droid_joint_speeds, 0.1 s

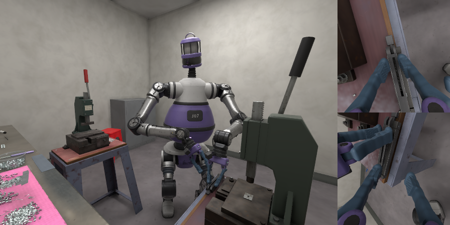R joints 36 30 -64 102 32 -51 -71, 501 -42 701, 48 47 -74, -53 -52 -67, 48. L joints 53 2 -64 57 -133 65 2, 598 -33 684, 25 -28 -93, -71 -70 2, 18. Torso joints 159. Camera 1209 -319 1107, -98 12 -16, 12 99 1

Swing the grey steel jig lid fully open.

[0.00, 0.00, 0.00, 0.00, 0.00, 0.00, 0.00, 0.52, -0.08, 0.14, 0.03, 0.26, -0.05, -0.13, 0.07, 1.00, 0.000]
